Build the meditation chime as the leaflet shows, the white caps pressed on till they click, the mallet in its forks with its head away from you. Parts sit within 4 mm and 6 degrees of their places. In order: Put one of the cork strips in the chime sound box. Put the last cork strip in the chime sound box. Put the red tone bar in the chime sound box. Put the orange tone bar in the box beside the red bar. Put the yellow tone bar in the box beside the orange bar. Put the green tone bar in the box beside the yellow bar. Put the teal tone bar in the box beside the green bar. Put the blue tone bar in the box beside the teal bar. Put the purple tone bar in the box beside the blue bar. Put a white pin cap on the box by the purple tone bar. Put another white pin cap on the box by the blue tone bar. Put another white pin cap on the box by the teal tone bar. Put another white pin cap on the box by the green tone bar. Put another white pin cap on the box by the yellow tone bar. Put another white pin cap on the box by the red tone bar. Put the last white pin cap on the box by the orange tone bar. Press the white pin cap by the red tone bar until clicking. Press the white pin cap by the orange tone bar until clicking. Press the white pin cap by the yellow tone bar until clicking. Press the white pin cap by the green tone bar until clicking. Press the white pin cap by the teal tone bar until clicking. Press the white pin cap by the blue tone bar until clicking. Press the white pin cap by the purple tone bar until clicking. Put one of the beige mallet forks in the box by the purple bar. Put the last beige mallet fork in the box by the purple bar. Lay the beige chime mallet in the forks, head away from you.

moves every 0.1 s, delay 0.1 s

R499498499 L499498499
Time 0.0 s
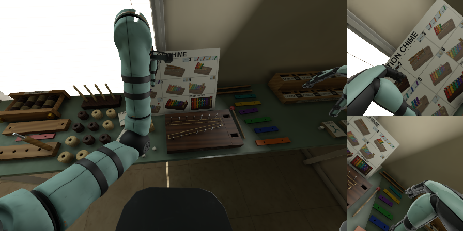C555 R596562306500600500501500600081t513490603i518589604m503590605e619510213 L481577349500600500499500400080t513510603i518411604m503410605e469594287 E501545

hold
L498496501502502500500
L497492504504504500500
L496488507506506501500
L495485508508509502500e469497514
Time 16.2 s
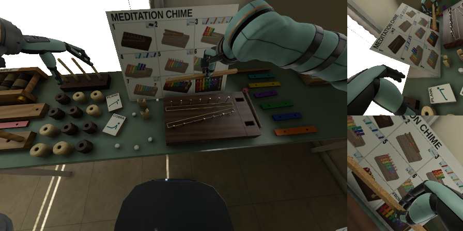C562 R528579332500600499485501599008t513528605i517549606m503550605e603546285 L426568322501600499442500419080t513510603i518411604m503410605e371531241 E501545

B460483517
B453479520
B452479520
B457481519
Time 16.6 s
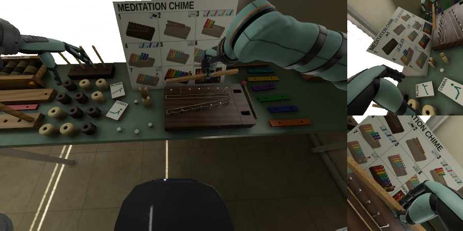C561 R529578332500600500485500599008t513528605i517549606m503550605e604547285 L426567322500600500442501419080t513510603i518411604m503410605e371531241 E501545

B466485515
B479490509
hold
hold
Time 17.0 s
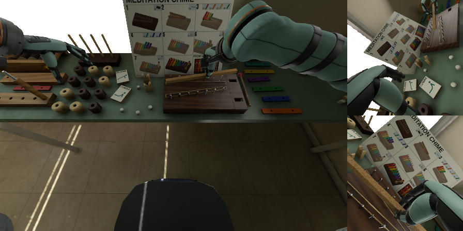C561 R528579333500600500485500599008t513528605i517549606m503550605e602548289 L426567324500600500442500419080t513510603i518411604m503410605e369533247 E501545

hold
hold
hold
hold
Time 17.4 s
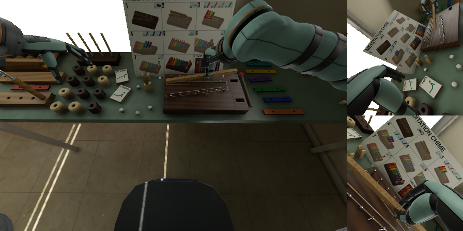C562 R528579332500600500485500599008t513528605i517549606m503550605e603547286 L426568322501600500442500419080t513510603i518411604m503410605e370531244 E501545

hold
hold
hold
hold
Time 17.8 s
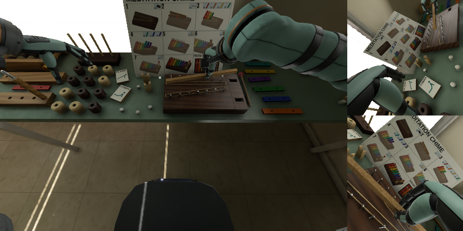C562 R528579332500600500485500599008t513528605i517549606m503550605e603547287 L426568323500600500442500419080t513510603i518411604m503410605e370532244 E501545

R499510498
R498523498
R499526498
R500521499
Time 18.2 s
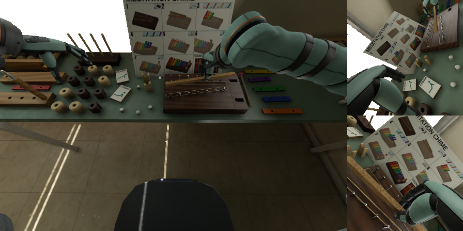C562 R528585332500600500485500599008t513528605i517549606m503550605e603552287 L426567323500600500442500419080t513510603i518411604m503410605e370532245 E501545

R501511499
hold
hold
hold
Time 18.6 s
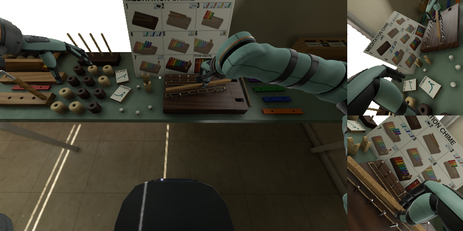C562 R528590332500600500485500599008t513528605i517549606m503550605e603554286 L426567323500600500442500419080t513510603i518411604m503410605e370532244 E501545

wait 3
R500498499
hold
hold
R502504500501499498500
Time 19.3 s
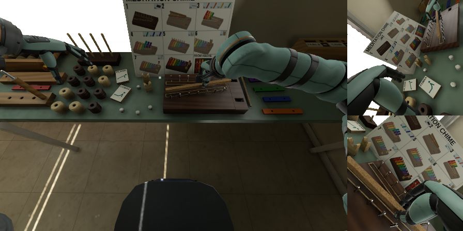C562 R527590332500600500485500599008t513528605i517549606m503550605e603554287 L426568323500600500442500419080t513510603i518411604m503410605e370532244 E501545

R502509501501498496500
R501510501501498496500t500507498i500496499
R501509499501498496500
R501507499
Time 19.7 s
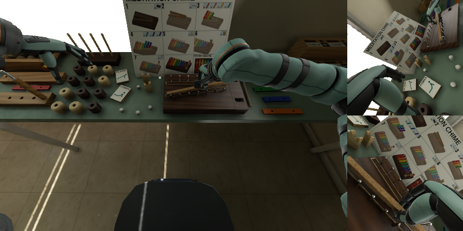C562 R528595333506600501482500598008t512528605i518549606m503550605e602556287 L426568323500600500442500419080t513510603i518411604m503410605e370532244 E501545

R500504499500500499500
R500502499500502500500
R501500499500503500500
R501500499500504500500
